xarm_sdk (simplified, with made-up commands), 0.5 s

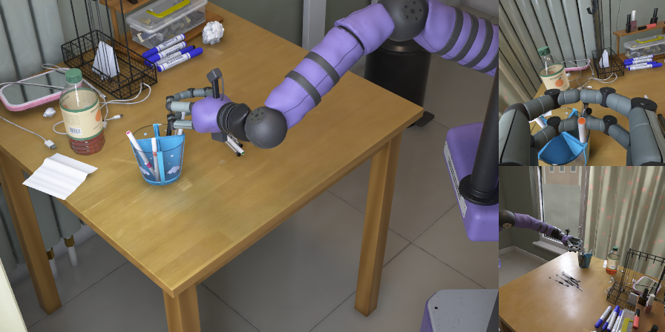R 51 763 168, 66 71 -26, 69 -70 -16, 0, tips 18 -8 130, 18 5 130, -18 10 130, -18 -11 130. Camera -1167 592 1049, 76 2 -65, 1 -100 -2
arm.set_servo_cartesian([50.7, 763.5, 167.7, -148.3, -72.1, 14.0])
arm.set_gripper_position(0)
arm.move_thumb(18.4, -7.8, 129.9)
arm.move_index(18.4, 5.2, 129.6)
arm.move_middle(-18.4, 10.3, 130.4)
arm.move_ring(-18.4, -11.1, 130.3)

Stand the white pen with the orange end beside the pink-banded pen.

arm.set_servo_cartesian([54.1, 748.5, 243.5, -148.4, -72.1, 14.0])
arm.move_thumb(18.4, -6.6, 129.3)
arm.move_index(18.4, 3.0, 128.3)
arm.move_middle(-18.4, 6.8, 128.8)
arm.move_ring(-18.4, -7.8, 128.8)
